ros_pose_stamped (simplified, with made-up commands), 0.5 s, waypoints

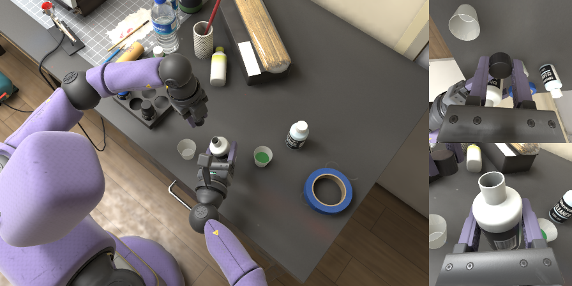R 443 -83 105, 89 44 -13, 46 -82 33, 43. L 453 3 130, 8 -19 -98, 98 -14 11, 25. Camera 159 -294 920, 31 26 -91, 65 -76 0
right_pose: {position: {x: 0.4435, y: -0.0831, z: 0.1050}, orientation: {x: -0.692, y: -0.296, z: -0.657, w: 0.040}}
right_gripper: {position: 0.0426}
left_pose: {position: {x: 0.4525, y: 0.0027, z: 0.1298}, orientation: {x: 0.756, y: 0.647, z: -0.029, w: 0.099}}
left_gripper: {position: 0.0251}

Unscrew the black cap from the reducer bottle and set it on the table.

right_pose: {position: {x: 0.4484, y: -0.0891, z: 0.0934}, orientation: {x: -0.737, y: -0.227, z: -0.609, w: 0.187}}
right_gripper: {position: 0.0370}
left_pose: {position: {x: 0.4775, y: 0.0023, z: 0.0343}, orientation: {x: 0.784, y: 0.620, z: 0.000, w: 0.002}}
left_gripper: {position: 0.0000}
